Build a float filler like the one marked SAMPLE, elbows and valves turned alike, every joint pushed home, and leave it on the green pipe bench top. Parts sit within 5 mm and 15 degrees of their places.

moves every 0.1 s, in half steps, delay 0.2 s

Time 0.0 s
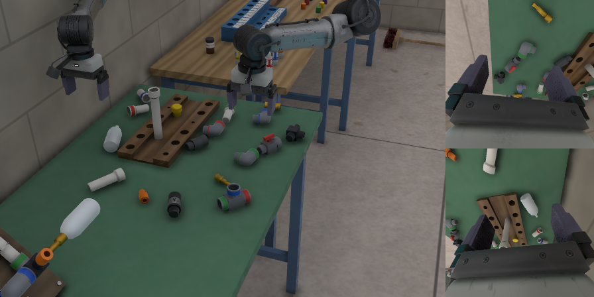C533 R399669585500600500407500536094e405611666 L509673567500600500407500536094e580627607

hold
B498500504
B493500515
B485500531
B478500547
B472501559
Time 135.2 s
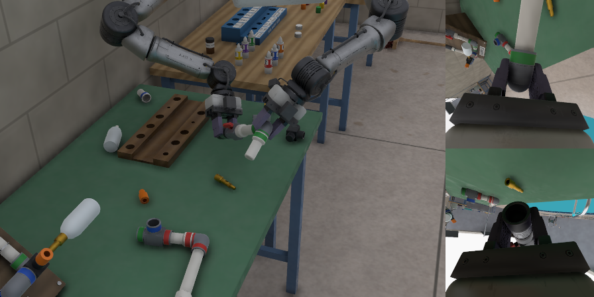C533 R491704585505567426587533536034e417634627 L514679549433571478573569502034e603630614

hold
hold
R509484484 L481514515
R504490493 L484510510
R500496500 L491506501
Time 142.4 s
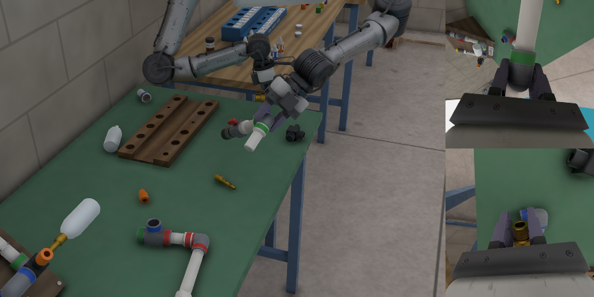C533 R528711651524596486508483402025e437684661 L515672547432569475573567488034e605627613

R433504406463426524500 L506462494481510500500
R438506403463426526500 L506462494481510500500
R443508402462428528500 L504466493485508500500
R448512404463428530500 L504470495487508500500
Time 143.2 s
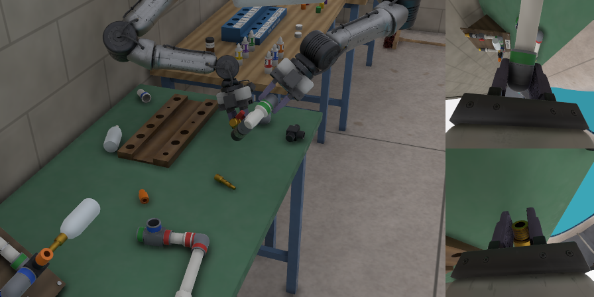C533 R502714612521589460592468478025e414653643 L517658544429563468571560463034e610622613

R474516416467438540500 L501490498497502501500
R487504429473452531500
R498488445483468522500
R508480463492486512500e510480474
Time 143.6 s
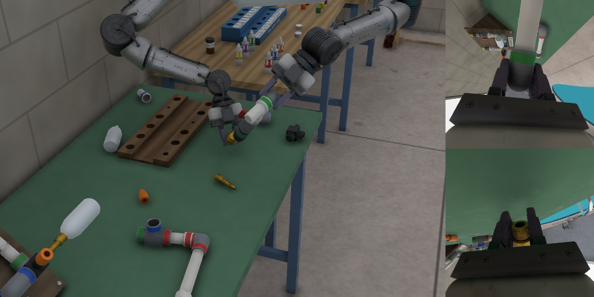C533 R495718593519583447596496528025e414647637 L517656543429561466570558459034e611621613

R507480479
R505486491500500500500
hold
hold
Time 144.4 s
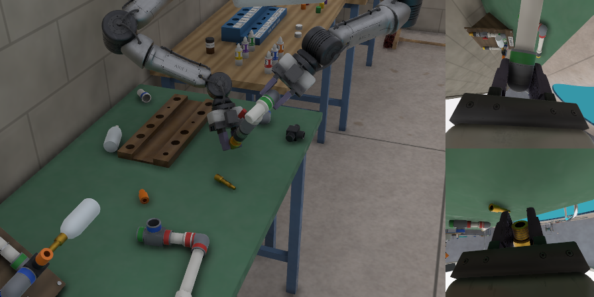C533 R496714584519580443591508541025e416643632 L517656543429561466570558459034e611621613

R508482488
R509480486
R507480485 L499500502
R506482487 L497504503
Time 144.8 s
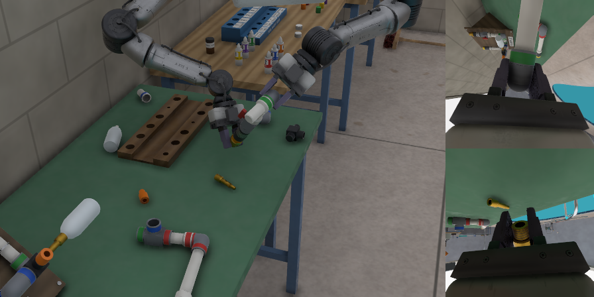C533 R497711583519580443591508541025e417642631 L517656543429561466570558459034e611621613

R506486489 L496508507
R507486492 L495512509e502498501
R508482488 L492518512
R510476482 L489522515
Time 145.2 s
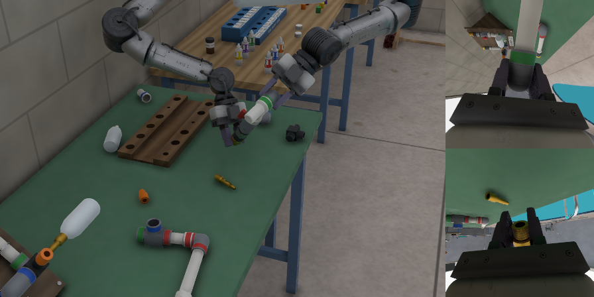C533 R498709581518581444591508541025e417640630 L517656544429561465570558458034e611621613

R510472480 L486526517
R512470481 L486528519503502499500
hold
hold
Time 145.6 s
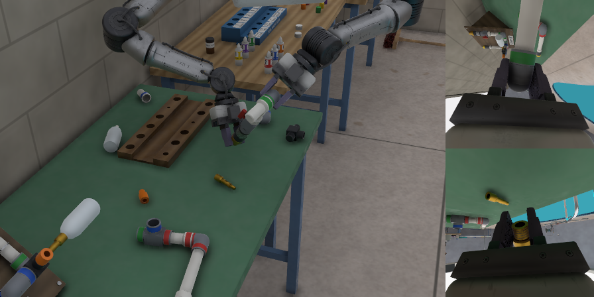C533 R498709581518581445591509541025e418640629 L517656544429560465570558458034e612620613

hold
R509480486 L488520511
R505488491 L492512506
R501496498495500496500 L494506500
R497502501 L499498496
R497502503
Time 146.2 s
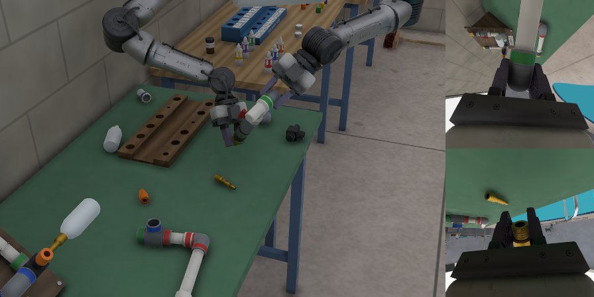C533 R498709581518581444591508541025e418640629 L517656544429561465570558458034e612620613

L503494497
hold
hold
R497504501498500499519
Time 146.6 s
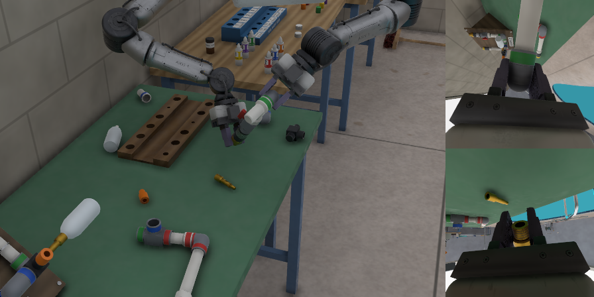C533 R498709581519580443591508541025e417641630 L517656544429561466570558458034e611620613

hold
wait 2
R499502502
hold
hold
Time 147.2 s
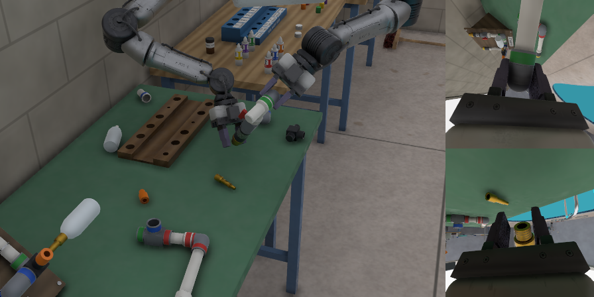C533 R498709581519580443591508541042e417641630 L517656544429562466570558458034e611620613

hold
R499496502
R498490508
R493480515
R491468522
R490460526
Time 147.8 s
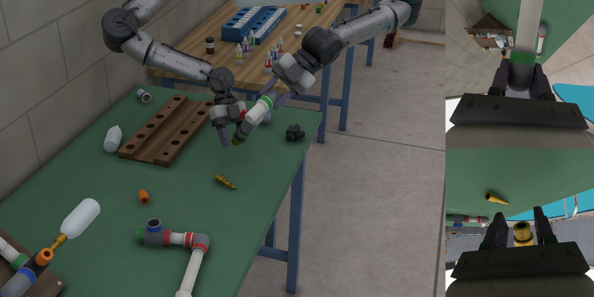C533 R498709582519580442591508541044e417641631 L517655543429562466570558458034e611620613

R491458529
R490464524
R494474519
R496486511
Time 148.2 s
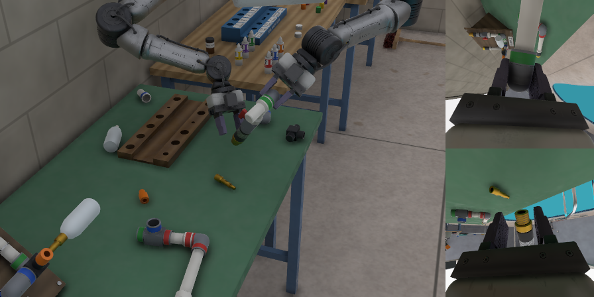C533 R496701587519579442591508541044e412637633 L517655543429561466570558458034e611620613

hold
hold
hold
B503498501
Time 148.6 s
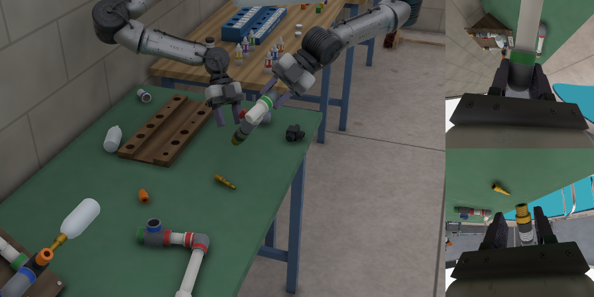C533 R495698590519580442591508541044e411635634 L517655543429561466570558458034e611620613

B513493502
B526486504
R497496491 B539479506
B549474508
B554472508
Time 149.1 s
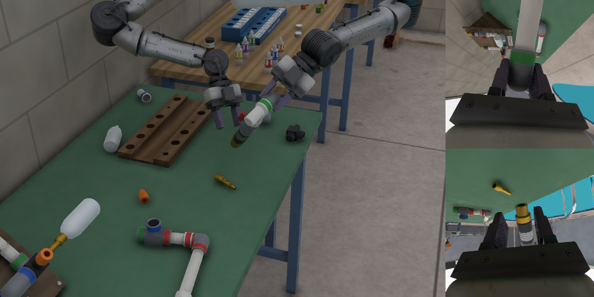C533 R494698586519580443591508542044e409635629 L516656539429562466570558459034e610620609

B555471508
B551472508
B543476507
B531482505
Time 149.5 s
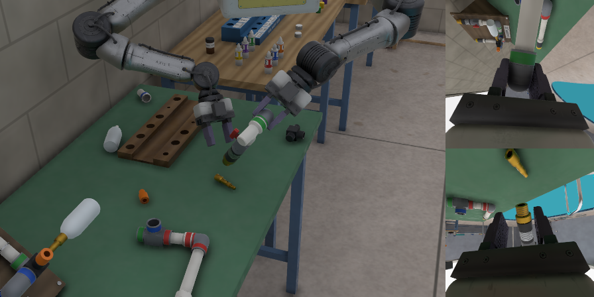C533 R488697561520579443590508544044e402635604 L511655516430561464571558460034e603620588

B518490503
hold
hold
hold
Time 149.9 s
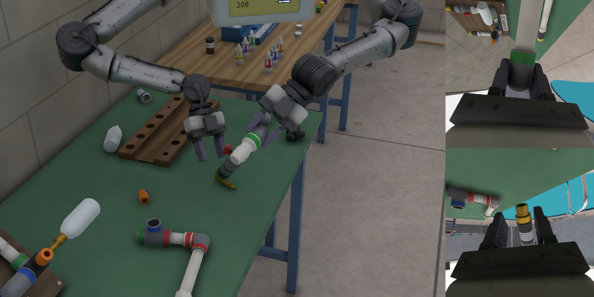C533 R483697545521579443589509545044e397635587 L507655500430561463572558461034e599620574

hold
L499496496501500503500
hold
hold
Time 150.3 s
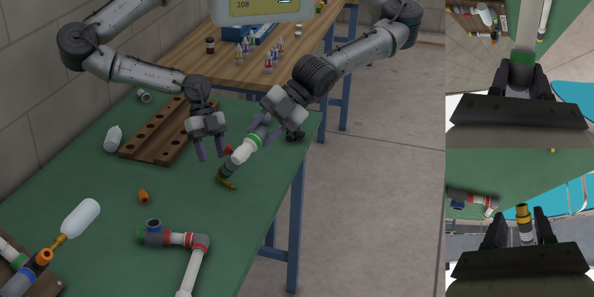C533 R483698546521580443589508545044e397635587 L508656501431561463572558461034e599620574

L499498502
hold
hold
hold
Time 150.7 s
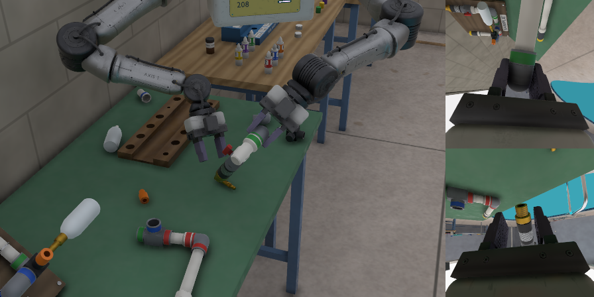C533 R483698546521580443589508545044e397635587 L508655501430561463572558461034e599620574

R492486491503512497515
R483470480507528492500
R470452461512548487500
R459442449517564485500
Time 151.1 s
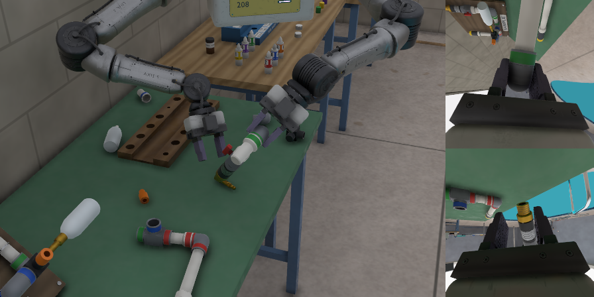C533 R483696545519580443591506540044e397635587 L508655501430561463572558461034e599620574

R453442443521576481500
R451452443521580479500
R452468445521580479500
R454482446521578479500
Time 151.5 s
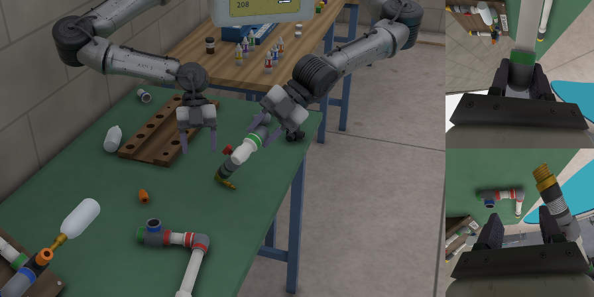C533 R474685535504586448600492495059e396631585 L508655501430561463572558461034e599620574

R455498444521578479500
R455512444521578479500
R456528446519578481500
R455542448521580481500e524516484
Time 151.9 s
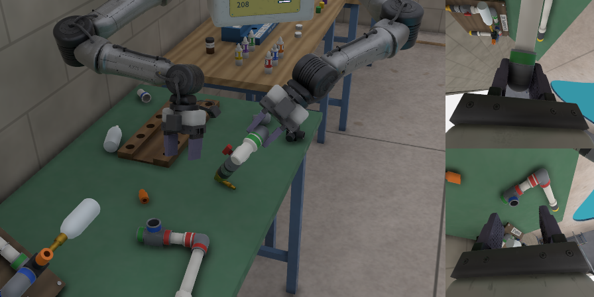C533 R465682524492593464579484441059e399630583 L508655501430561463572558461034e599620574

R458558447521580479500e531522482
R459570445519578479500
R460584448519576481500
R462588453518570483500
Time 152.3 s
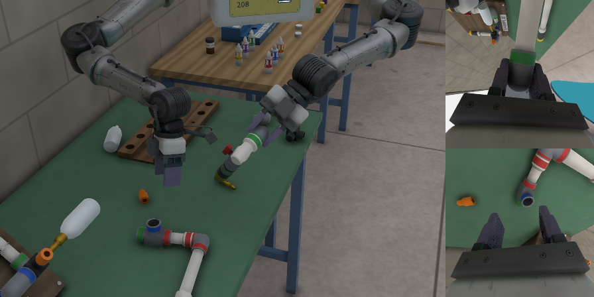C533 R456692512491598484532487406059e404633579 L508655501430561463572558461034e599620574

R470576461515556486500
R479554473509538490500
R490526486503518497500
R497510497500506500500
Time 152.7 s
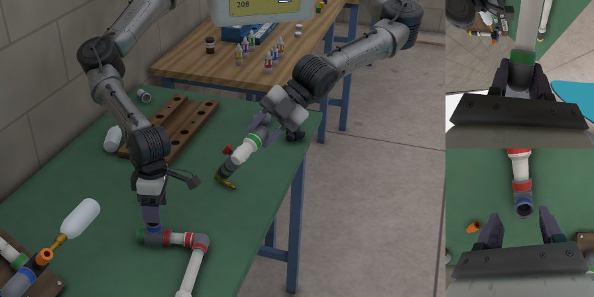C533 R449708504499600499486499401059e414641576 L508655501430561463572558461034e599620574

hold
hold
hold
hold
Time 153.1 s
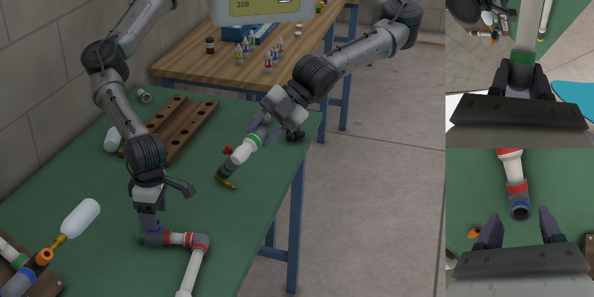C533 R448710503500600500480500402059e416643575 L508655501430561463572558461034e599620574

R499516497
R499534497
R499554497500498500500
R499562497
R499558497
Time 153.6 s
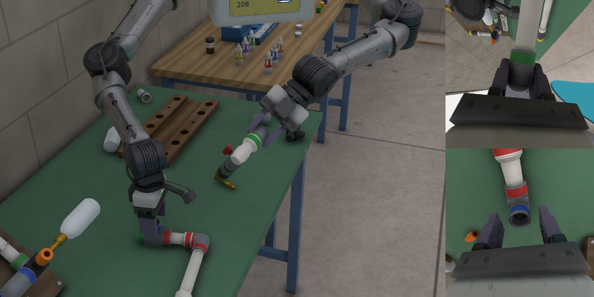C533 R448715502500600500481499402059e418645575 L508655501430561463572558461034e599620574

R500546500500500500460
R501526498500500500460
R500512500500500500460
hold
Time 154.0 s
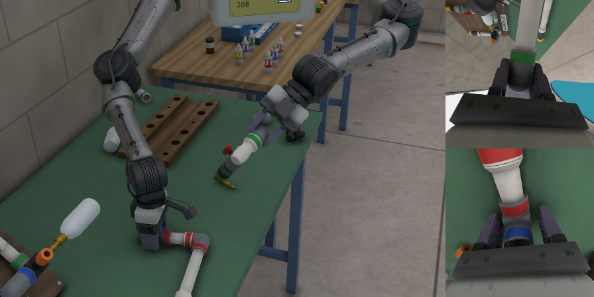C533 R448726502500600500481500402059e423649574 L508655501430561463572558461034e599620574

R498500499498500499460
R498498499500500500460
R501500498500500500500
R501500498
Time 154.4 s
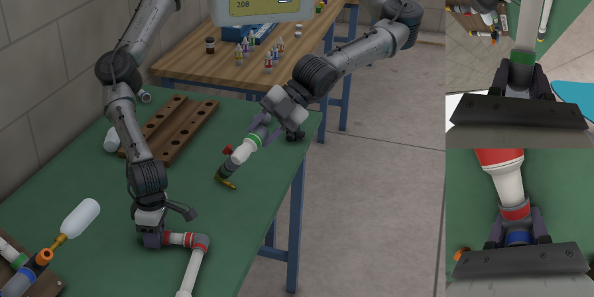C533 R448726502500600499481499402035e424650575 L508655501430561463572558461034e599620574

hold
hold
R500488500 L495502515507498498500
R500476500 L487506534513496493500
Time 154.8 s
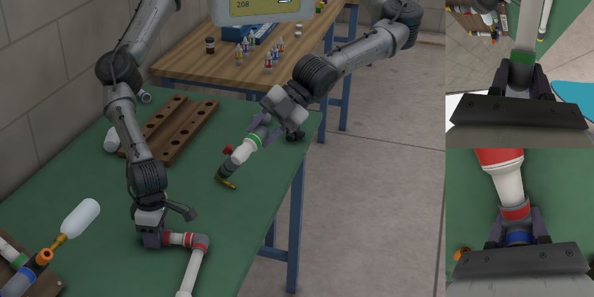C533 R448726502500600500481500402035e424650574 L508655501430561463572558461034e599620574

R501458498 L477510560519492487500
R506444494495502496500e468472501 L469514578522488484500
R523430495494510494500 L462514593520480483500
R543428497496520492500 L461514599516472488500
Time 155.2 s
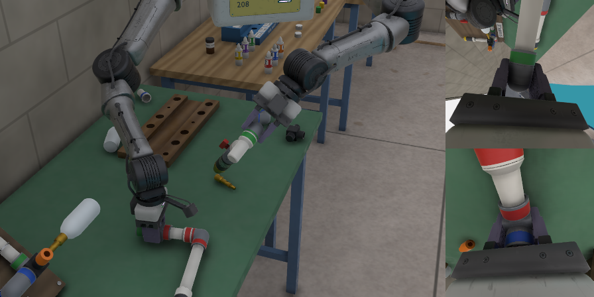C533 R448721503499600502481502402035e423649574 L505657509436569466577556469034e599617574

R577428503499536489500 L459514603509464497500
R603430505502548486500 L463516599505460506500
R615428509505554485500 L461514592499458516500
R612426512507556485500 L460510586496458526500
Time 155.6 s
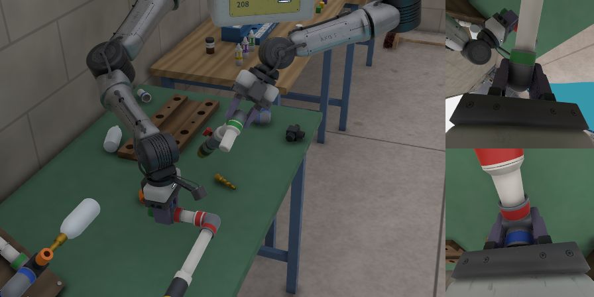C533 R459707504504600504463505407035e420644573 L497660530449575459585552491034e597609573

R602426515511558487500 L461506578495458536500
R590432520512560487500e519494487 L465504571494462540500
R574436523516560490500e511492491 L469504564494464544500
R558438529516560495500e504494495 L471502560494468546500
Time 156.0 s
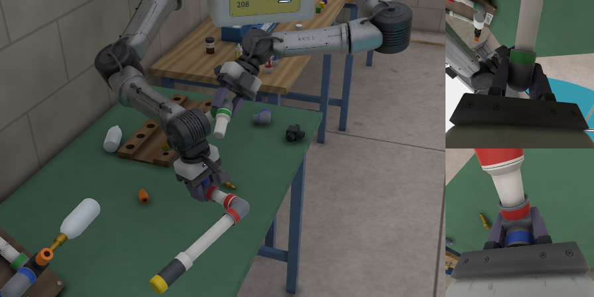C533 R481693507516598509430518431035e426643569 L489663547451564441573568512034e594622574

R535444534520558498500e493498502 L473500552496472547500
R513452540521556498500e478500510 L477500545497476543500
R486460546525556501500e460500519 L483500534497482535500
R465466552523552505500e447500527 L489500522499488525500
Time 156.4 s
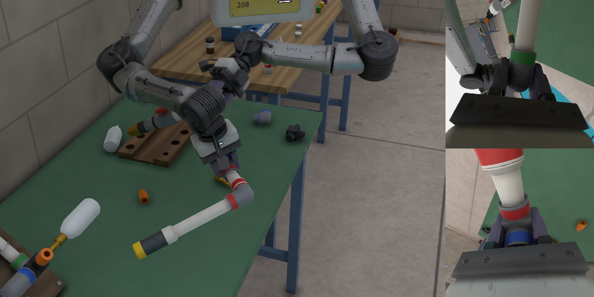C533 R492681514526595516409529470035e428642568 L484663559449545427545587523034e589643580

R459476556519538506500e442500532
R466480554511524506500e446498531 L497498503
R480486544505510506500e461498523 L498498499499500504500
R491490529e479496512
